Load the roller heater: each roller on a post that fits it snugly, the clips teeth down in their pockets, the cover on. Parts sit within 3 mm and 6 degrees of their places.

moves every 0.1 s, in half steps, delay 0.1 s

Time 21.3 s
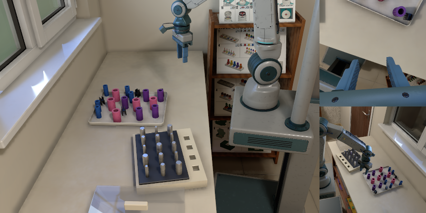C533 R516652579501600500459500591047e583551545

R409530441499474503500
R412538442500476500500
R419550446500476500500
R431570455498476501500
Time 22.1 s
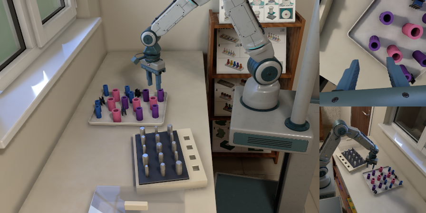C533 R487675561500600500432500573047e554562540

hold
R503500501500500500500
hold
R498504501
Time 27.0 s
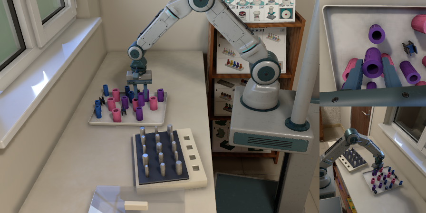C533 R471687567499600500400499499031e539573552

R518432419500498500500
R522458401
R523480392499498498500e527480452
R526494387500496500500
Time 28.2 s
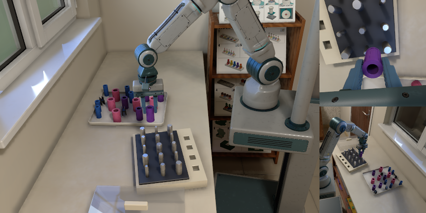C533 R485670502500600500400500494031e554563525

R526500387
R526500387500498500500e503514448
R526500387e502516446
R526502387498498501500e500518447
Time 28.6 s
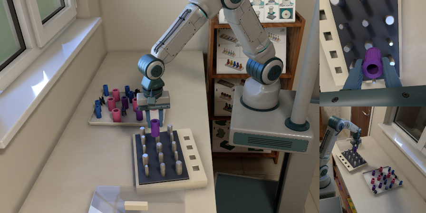C533 R490671478500600500400500492031e554566515

R523506396498498501500
R521514410500498500500
R515514435
R506508470
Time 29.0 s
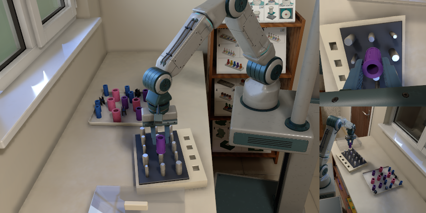C533 R495673457500600500400500491031e553571505

hold
hold
hold
hold
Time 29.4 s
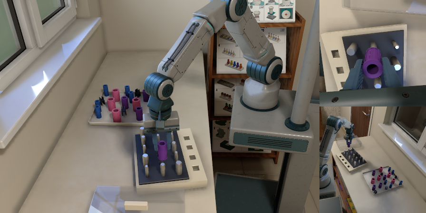C533 R495673455500600500400500491031e553571505

R499526503500498500500
R499550503
R499556503500498500500
R501548502
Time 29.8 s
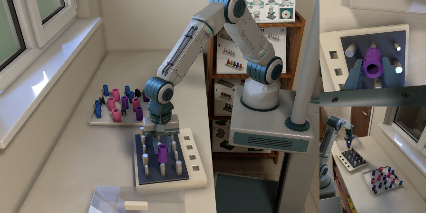C533 R495678455500600500400500490031e551573503

R501552502
R500560500
R500550500
R502530499
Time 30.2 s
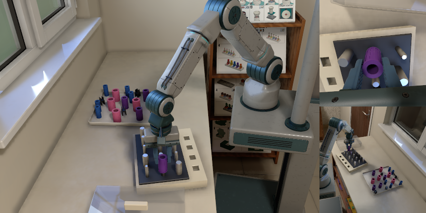C533 R495691455500600500401500490031e546578500

R503512501
hold
R503502501
hold
R500500500
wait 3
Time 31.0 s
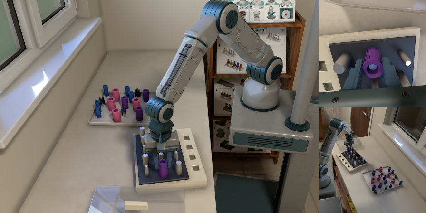C533 R495693455500600500401500489031e546579500

R500500500500500500521
hold
hold
hold
R501496502
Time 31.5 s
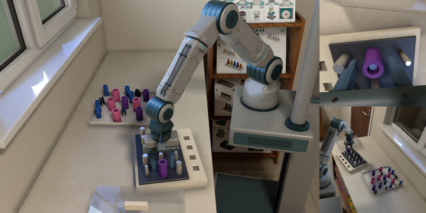C533 R495694455500600500401500489052e546579500

R501470504
R501436508
R498426537500508500500
R495442574500516500500
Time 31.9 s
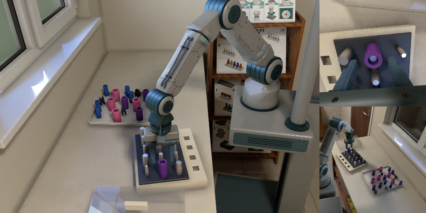C533 R495685456500600500401500490052e548576502

R490470603500522500500
R489490612500524500500
R488502615500526500500
R488504615500528500500
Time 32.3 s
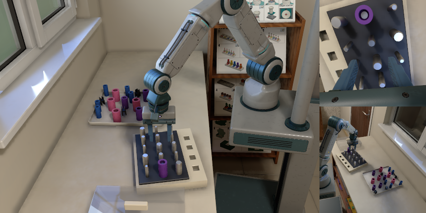C533 R493680481499600500400499509052e553567515

R490504614500528500500
R490504614500528500500
R490504614501530497500
R490504614501530497500e501492532
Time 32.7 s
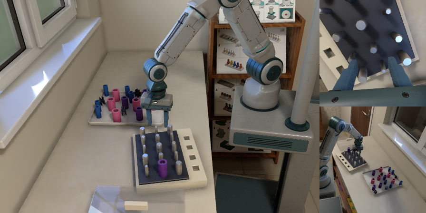C533 R491681505500600499404500529052e554564525

R488506615500530500500
R488506615501530502500
R490504616500530500500
R490504614500530500500
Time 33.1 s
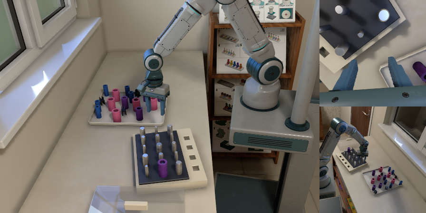C533 R489682529500600499413500550052e553563532

R488504615502530499500
R488504615502530499500
R490504614500528500500
R490506614500526500500
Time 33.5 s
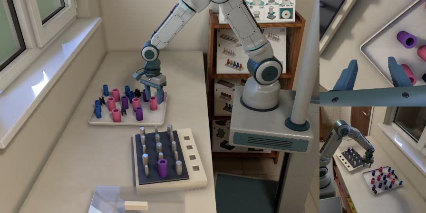C533 R487683553500600500426500567052e550564541

R490510614500526500500
R488518610500526500500e470522536
R492536590500522500500
R493552564502516499500
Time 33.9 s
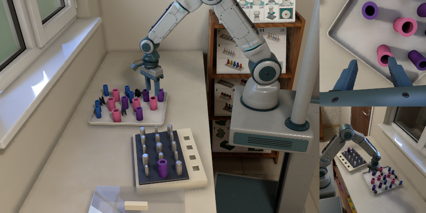C533 R485687575500600499439501579052e544569549

R498542535
R500518513501502502500
hold
hold
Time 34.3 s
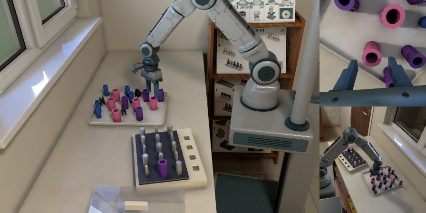C533 R485692580499600500442500581052e541572552

R499524498
R501548497
R502556499499502498500
R500544500
